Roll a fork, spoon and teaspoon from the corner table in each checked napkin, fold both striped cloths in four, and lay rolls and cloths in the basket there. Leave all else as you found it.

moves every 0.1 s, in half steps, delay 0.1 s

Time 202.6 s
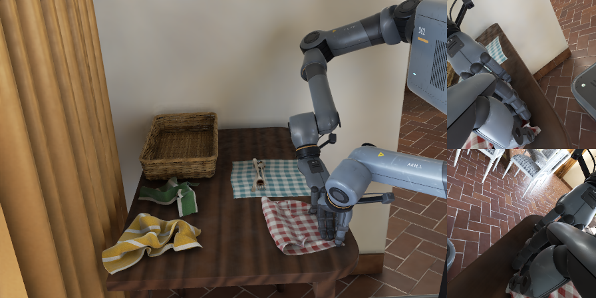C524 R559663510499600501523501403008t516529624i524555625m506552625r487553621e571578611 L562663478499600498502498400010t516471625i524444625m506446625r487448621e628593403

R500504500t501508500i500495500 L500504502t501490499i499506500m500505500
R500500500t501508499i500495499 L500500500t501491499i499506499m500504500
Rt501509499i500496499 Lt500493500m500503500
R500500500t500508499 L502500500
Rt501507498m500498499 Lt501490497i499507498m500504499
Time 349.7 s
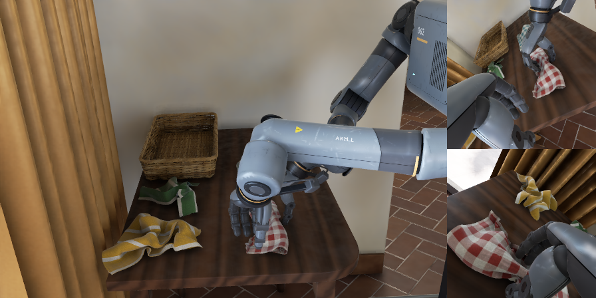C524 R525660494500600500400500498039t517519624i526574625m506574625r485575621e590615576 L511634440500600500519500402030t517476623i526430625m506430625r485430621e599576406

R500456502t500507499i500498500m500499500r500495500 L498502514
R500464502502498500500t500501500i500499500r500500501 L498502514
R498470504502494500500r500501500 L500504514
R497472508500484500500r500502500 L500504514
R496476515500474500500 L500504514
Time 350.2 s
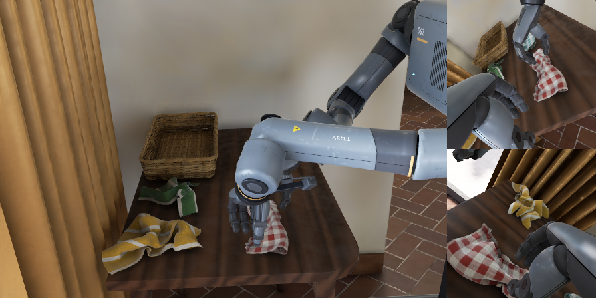C524 R525649494500600500400500496030t517524624i526571625m506571625r485570621e588613577 L511635443500600500519500402031t517477623i526430625m506429625r485429621e598577406

R495478523500468500500 L500502514
R491478529500468500500 L499502512
R490480533500468500500e490482554 L499504512
R488484536500468500500 L497504512
R484484536500468500500 L497504512
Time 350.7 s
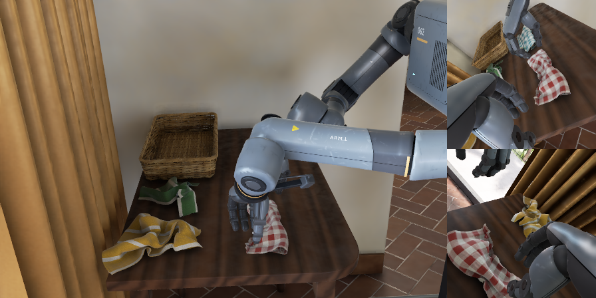C524 R523643501500600500405500469031t517523624i526571625m506571625r485571621e586610589 L510636447500600500519500402031t517477623i526430625m506429625r485429621e598578407

R486488534500470498500 L500502514
R486492532500470498500 L500504514
R487494530500468500500 L500504514
R487496528500468500500 L499504512
R487500524500468500500 L499504512
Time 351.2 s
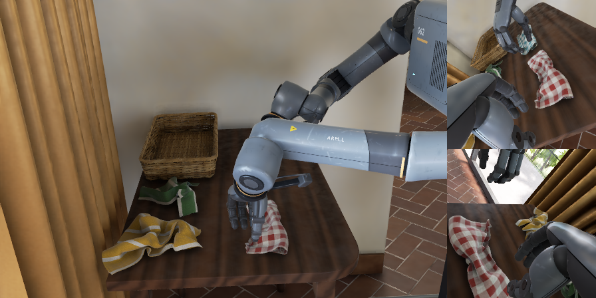C524 R520640510500600500419500441031t517523624i526571625m506571625r485571621e584604601 L510637450500600500519500402031t517477623i526430625m506429625r485429621e597579408

R487502524500468500500 L500504514
R487500524500470500500 L500504514e496494500
R486500522500470500500 L499504512e496494500
R488500520500468500500 L499502510e496502502
R488500520500468500500 L499506512
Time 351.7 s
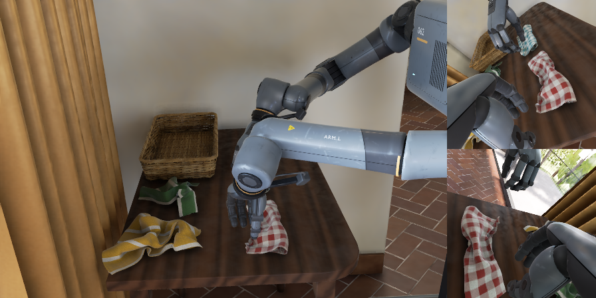C524 R516640516500600500440500420031t517523624i526571625m506571625r485571621e582598608 L510638454500600500519500402031t517477623i526430625m506429625r485429621e596579409

R486502522500468498500 L499506512
R486502520500470498500 L500504514
R486502518500470500500 L500504514
R486502518500468500500 L502504514
R488504516500470500500 L501504512
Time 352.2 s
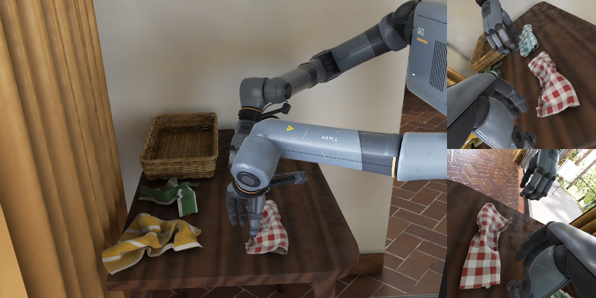C524 R512641522500600500467500406031t517523624i526571625m506571625r485571621e579592610 L509639458500600500519500402031t517477623i526430625m506429625r485429621e595581410

R491502509500482500500
hold
L500500500
hold
R502500498 L500500502500498500500
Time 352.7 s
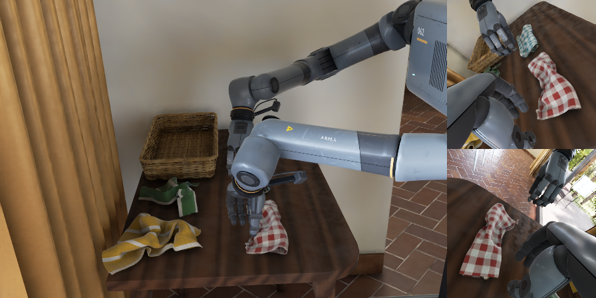C524 R510641524500600500480500402031t517523624i526571625m506571625r485571621e577590609 L510640459500600500519500402031t517477623i526430625m506429625r485429621e595581410

R502500484 L499500510500486500500
R504502467 L500500516500476500500
R506502461 L500500518500470500500
R506502463 L500500518500470500500
R504502467 L500502518500470500500
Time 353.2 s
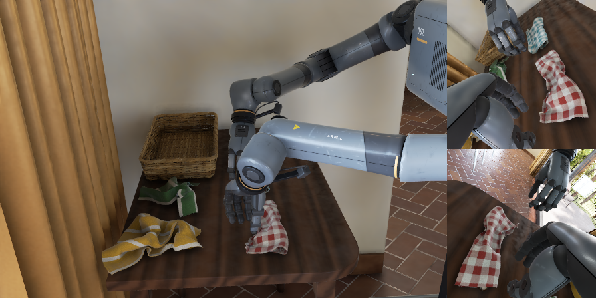C524 R511642518500600500480500402031t517523624i526571625m506571625r485571621e575591606 L509640462500600500534500406031t517477623i526430625m506429625r485429621e597581409

R502504470 L498502518500470500500
R505506471 L500502516500470500500
R503506473 L502504514500470500500
R503506473e494498487 L500504514502470502500
R503506475 L500504514502470502500
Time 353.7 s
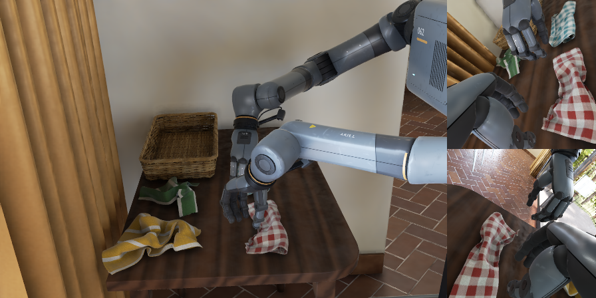C524 R512643510500600500480500402031t517523624i526571625m506571625r485571621e573592600 L509641466501600499560499420031t517477623i526430625m506429625r485429621e601582407

R504508479 L502506514500470500500
R502510484498500502500 L499504512500470500500
R501510488 L499506510500470500500
R503510490 L501508510500470500500
R501510492 L501508508500470500500e507518507
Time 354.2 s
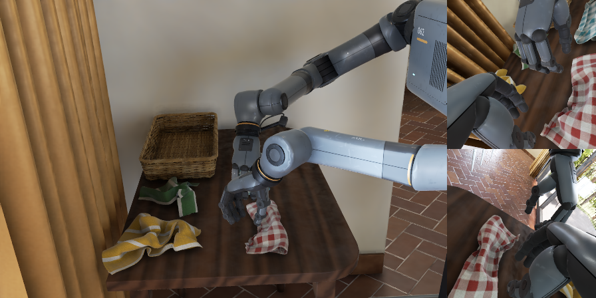C524 R513645504499600499480499402031t517523624i526571625m506571625r485571621e572592596 L509642470500600500580500441031t517477623i526430625m506429625r485429621e603586408

R501512494 L501508508500470500500e505520509
R500514498 L499510506500470502500e505524511
R500516500 L500512504500470500500
R500518500 L500512504500470500500
R500522500 L500516504500472500500
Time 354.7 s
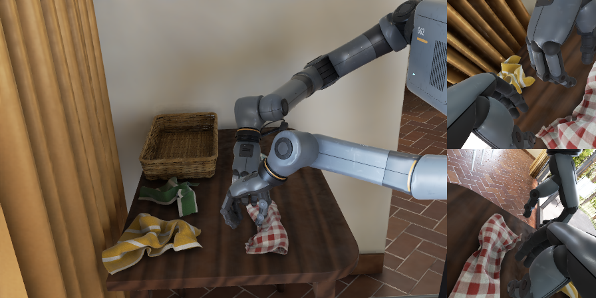C524 R513649503499600499480499402031t517523624i526571625m506571625r485571621e573593595 L509645471500600500594500467031t517477623i526430625m506429625r485429621e605592410

R500526500 L500532500500482500500
R500526500 L500544500500492500500
R500518500 L500534500
hold
hold
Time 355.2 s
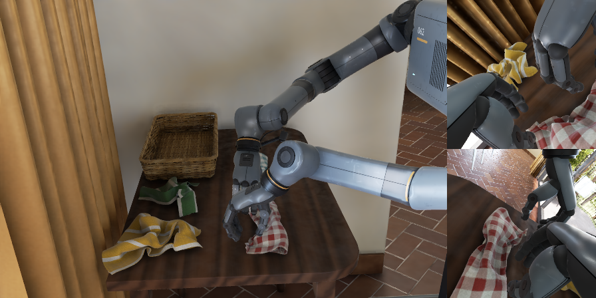C524 R513655503499600499480499402031t517523624i526571625m506571625r485571621e574596593 L509653471500600500598500481031t517477623i526430625m506429625r485429621e606598414

hold
hold
R505514495500490500500 L500514502
R511526493500480500500 L498528502
R509528493500480500500 L498530500
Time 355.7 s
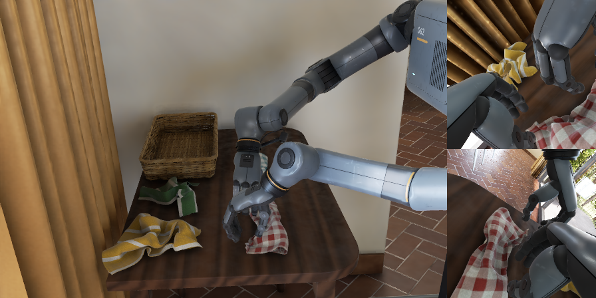C524 R514657502499600499486499401031t517523624i526571625m506571625r485571621e573596592 L509655472500600500598500481031t517477623i526430625m506429625r485429621e606600415

R504524498500486500500 L500522500
R502520500 L502518502
R500516500500498500500 L502516500
R500514500 L500514500
R500510500 L500512500
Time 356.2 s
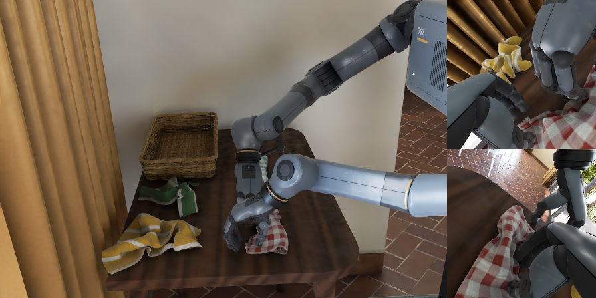C524 R515663502500600499494499400031t517523624i526571625m506571625r485571621e573597589 L509660472500600500598500481031t517477623i526430625m506429625r485429621e606601417

R500510500 L500508500
R500512502 L500508500
R500512502
hold
hold
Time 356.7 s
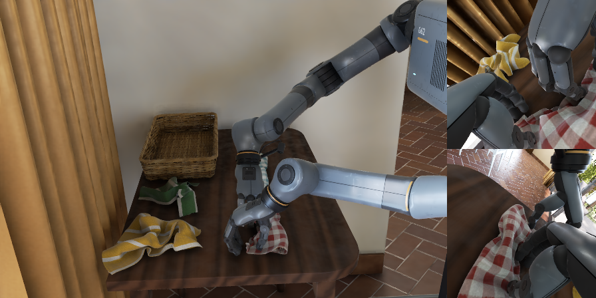C524 R515663501499600500494499400031t517523624i526571625m506571625r485571621e573597588 L509663472500600500598500481031t517477623i526430625m506429625r485429621e607602417

R500512502
hold
L496500498
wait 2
L498502500
Rt499500499
Rt500503500i500498500m500497500r500497500 Lt500498500i500503500m500503500r500503500
R500512500t500505500i500495500m500495500r500495500 Lt500495500i499505500m500505500r501506500
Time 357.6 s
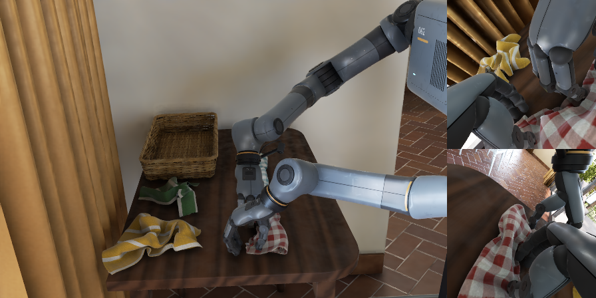C524 R515663501499600500494500400031t517523623i526571625m506571625r485571621e573597588 L508663472500600500598500481031t517477623i526430625m506429625r485430621e606602417

R500512496t500504500m500495500r500495500 Li499505500m500505500
R501512494t500499500i500495500m500495500r500495500 L496502500t500496500i499506500m500505500r501506500
R501512494t500499500i500495500m500495500r500495500 Lt500497500i499506500m500505500r501506500
R501512494i500495500m500495500r500495500 Lt500497500i499506500m500505500r501506500
Ri500495500m500495500r500495500 Lt500496500i499506500m500506500r501506500
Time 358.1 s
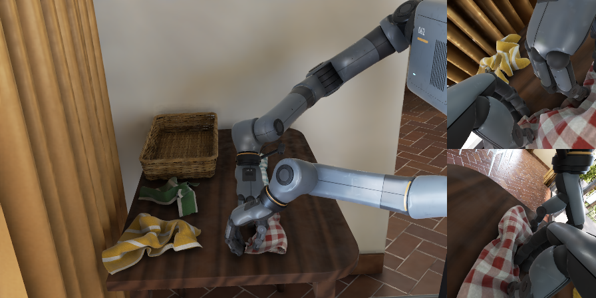C524 R515663500499600500494500400025t516520624i525562625m506562625r486562621e573597587 L508663472500600500598500481015t517471623i525440625m506438625r486440621e606602418

R502512498i500495500m500495500r500494500 L498500498t500496500i499506500m500506500r501506500
R500512496i500495500m500495500r500494500 Lt500496500i499506500m500506500r501506499
R500512496i499495500m500495500r501494500 Lt500496500i499507499m500506499r501506499
R502512498i499494500m500494500r501494500 L498502500t500496500i499507499m500506500r501506500
R502512498i499494500m500494500r501494500 Lt500495500m500505500
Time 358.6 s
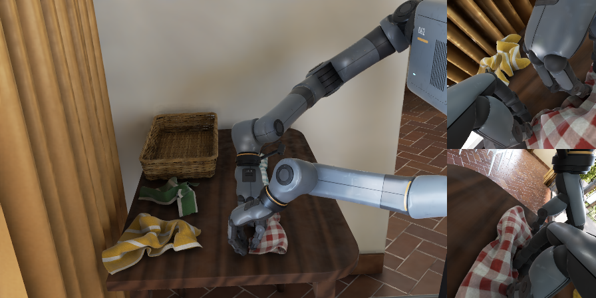C524 R514663499499600500494500400020t516519624i524556625m506555625r487554621e573597586 L508663472500600500598500481001t517465623i524448625m506447624r487448621e606602418

Ri499494500m500494500r500495499 Lt500495500i500503499m500505500r500503500
Rt501510499i500497499m500499499 Lt500494500i500503499
R502510500t501518497i499493497m500497498r500498500 L498500498t500493500
Rt502526495i499490496m500495497 Lt500496499i500501499
R500506500t503523494i499492497m500494498 L498498500t501489496i499507498m500504498
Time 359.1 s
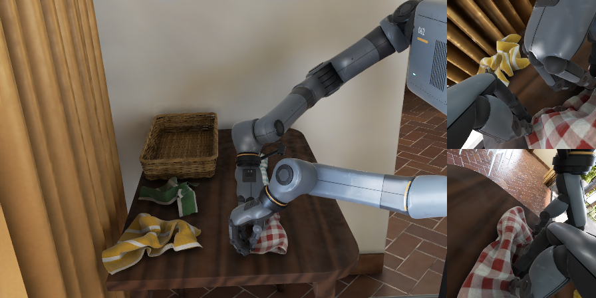C524 R515664499499600500494500400001t516529623i523544622m506548624r487548621e573597586 L508663472500600500598500481000t516462625i524449625m506451626r487452621e606602418

Rt503519495m500495498 L498496500t502481493i499512496m500506497
R500502500i499491496 L500496500t503477491i499514494m500508496
R502500500t503518495 L500496500
L500496500
R500500502t503518494
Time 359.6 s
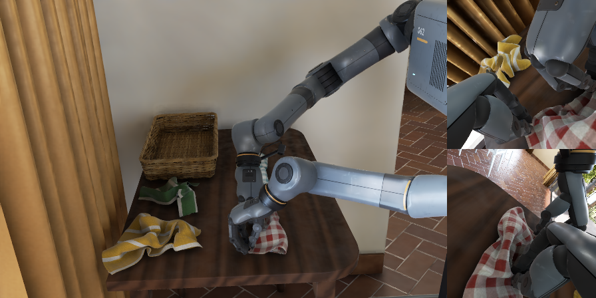C524 R515663499500600499494499400000t516533623i523546623m506546623r487547621e573597586 L508661472500600500598500481000t516461624i524450625m506452625r487452621e606602417

Rm500496498
R500500500
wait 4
L502500500
hold
hold
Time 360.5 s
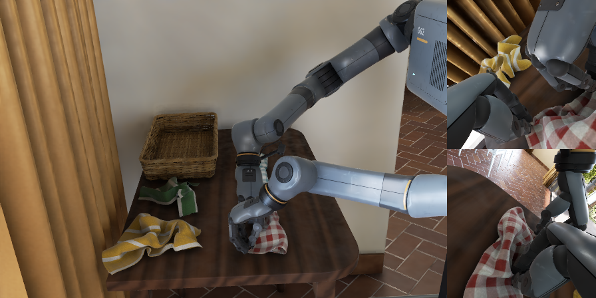C524 R515663499500600499494499400000t516534623i523546623m506546623r487547621e573597587 L508661472500600500598500481000t516461624i524450625m506452625r487452621e606602417

hold
R502494500 L502494500
R502488500 L502488500
R502484500 L502484500
R502484502 L504482502
R502484502 L504484502
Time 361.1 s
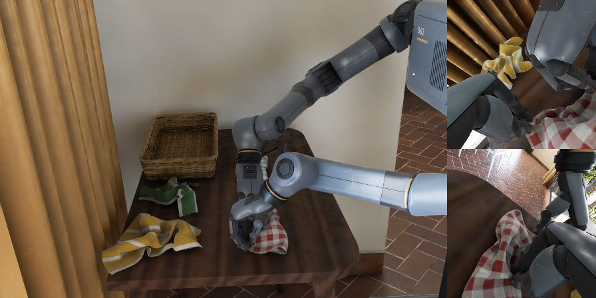C524 R515661499500600499494499400000t516534623i523546623m506546623r487547621e573596588 L508659472500600500598500481000t516461624i524450625m506452625r487452621e606601416

R502486500 L504486502
R502492500
hold
R500500500
hold
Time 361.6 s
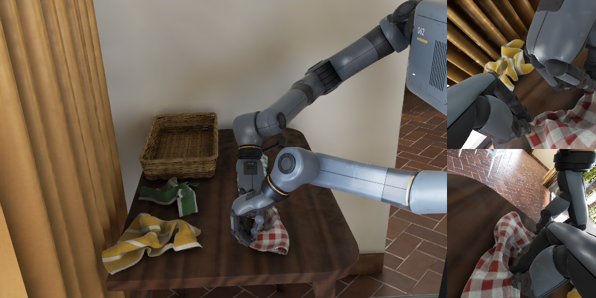C524 R515658499500600499494499400000t516534623i523546623m506546623r487547621e573596589 L509656472500600500598500481000t516461624i524450625m506452625r487452621e607600416

R500496500 L500498500
R502488504 L506486497
R505480507 L512474497
R509478509 L516472498e506484483
R511478509502500500500 L518474498
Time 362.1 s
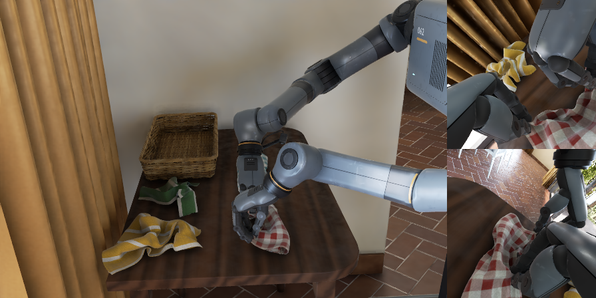C524 R516655500499600499494499400000t516534623i523546623m506546623r487547621e573595590 L511653471500600500598500481000t516461624i524450625m506452625r487452621e607599414

R511480507 L518474498
R509482507 L518476498
R511482507 L520478498
R515482506 L522478497
R517482506 L524480497
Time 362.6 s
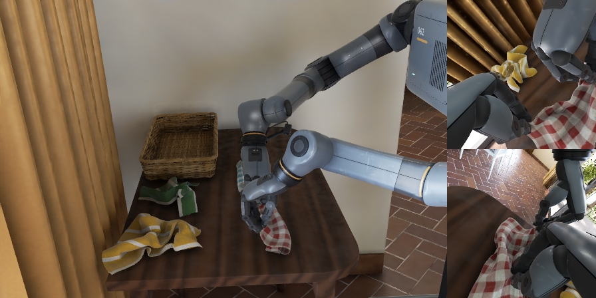C524 R519650502499600500494500400000t516534623i523546623m506546623r487547621e573594595 L516646471500600500598500481000t516461624i524450625m506452625r487452621e610596410

R519484504e500492516 L526480499
R519486504 L526482499
R521488504 L528488499
R523492505 L528492499
R523494503500500498500 L528494499
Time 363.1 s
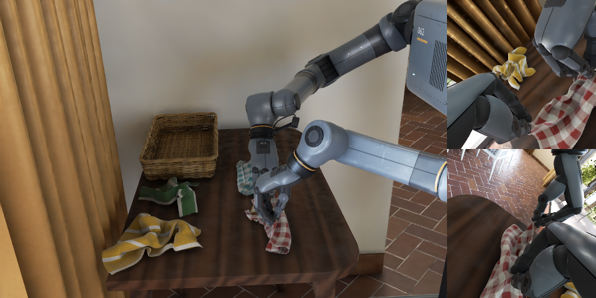C524 R524646503499600500494500400000t516534623i523546623m506546623r487547621e574593600 L523642470500600500598500481000t516461624i524450625m506452625r487452621e615593406

R523494503 L530494499
R523496503 L532496498
R525496503 L532496500
R525498503 L530498500
R514500502 L518500500
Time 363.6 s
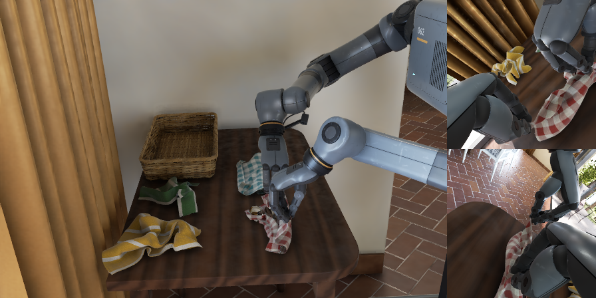C524 R531645504500600500494500400000t516534623i523546623m506546623r487547621e577594604 L532640470500600500598500481000t516461624i524450625m506452625r487452621e622591403

hold
L500500500
hold
hold
R502498500
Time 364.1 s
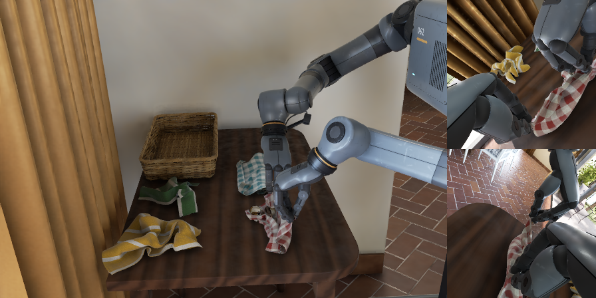C524 R532645504500600500494500400000t516534623i523546623m506546623r487547621e577594604 L533640470500600500598500481000t516461624i524450625m506452625r487452621e623591403

R504500500 L502500500
R514502502 L514502500
R527502503 L530506500
R531504504 L536508502
R533506504 L536508502
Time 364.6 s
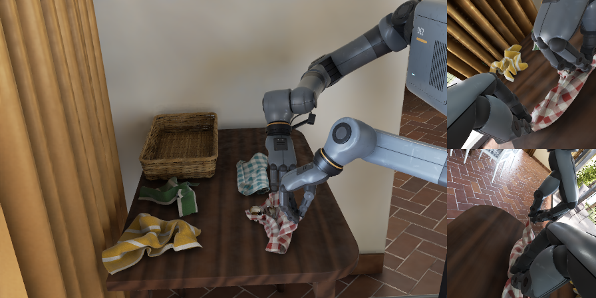C524 R537646505500600500494500400000t516534623i523546623m506546623r487547621e579595607 L538641470500600499598500481000t516461624i524450625m506452625r487452621e627590402

R531508504 L534512500
R529510503 L532514500e523492493
R529510503 L532514500
R529512503 L532514500
R527516503 L530518500
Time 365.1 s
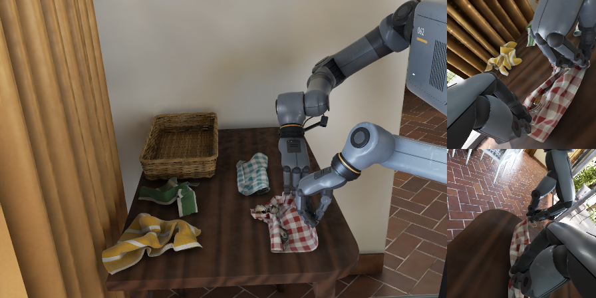C524 R544648506500600500494500400000t516534623i523546623m506546623r487547621e582597609 L546644470500600499598500481000t516461624i524450625m506452625r487452621e632589400

R526516501 L530520500
R524518501 L528522501
R526520501 L528524501
R525520503 L526524501
R525522503 L526524501
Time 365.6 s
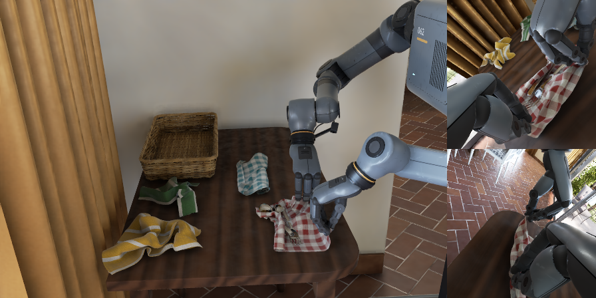C524 R551653506500600500494500400000t516534623i523546623m506546623r487547621e586600611 L554650470500600499598500481000t516461624i524450625m506452625r487452621e639590400

R524522501 L524526501
R522522501 L524528501
R520520500 L524528501
R520520502 L520526500
R514514500 L512516501
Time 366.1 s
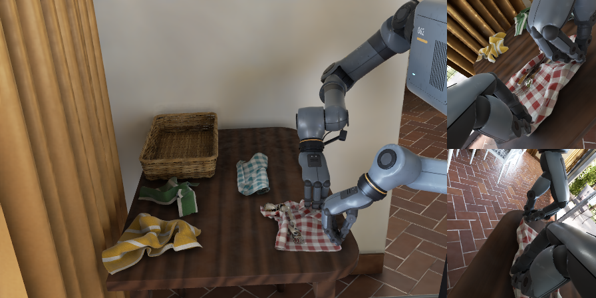C524 R557659506500600500494500400000t515534623i523546623m506546624r487547621e590603612 L561658471500600499598500481000t516461624i524450625m506452625r487452621e645591402

hold
L500500500
hold
L500500500
R506504501 L504504500
R512508503 L506510497
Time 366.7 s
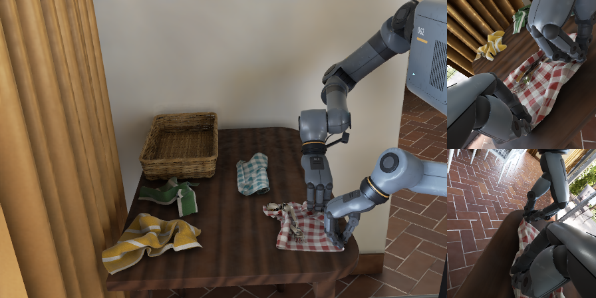C524 R558660506500600500494500400000t515534623i523546623m506546624r487547621e592604612 L562659471500600499598500481000t516461624i524450625m506452625r487452621e647592402

R514510502 L506512497
R512510503 L504512498
L504508500
R502502502
L500500500
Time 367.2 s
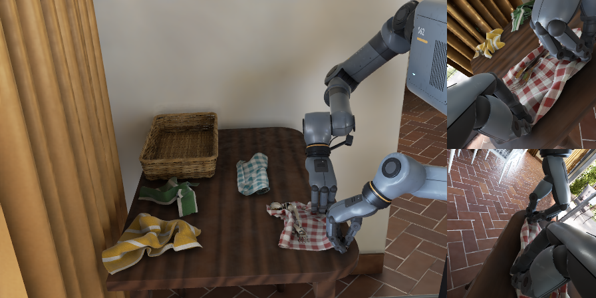C524 R561662507500600500494500400000t515534623i523546623m506546624r487547621e594605613 L563662470500600499598500481000t516461624i524450625m506452625r487452621e648593403

hold
Ri499491496 Lm500506496
R500498500t503511497i500498499m500502500r500505500 L500498500t502486494i499506497m500500498r500495501
R500496500t502500500i501511502m500514502r499512500 L500496500t501502498i501492500m500489500r499490500
Rt501492501i502521501m500518501r499514500 L500496500t501513500i501485501m500486500r498479502
Rt501490501i502521501r499515500 Lt501516500i502484500m500483500r499484500
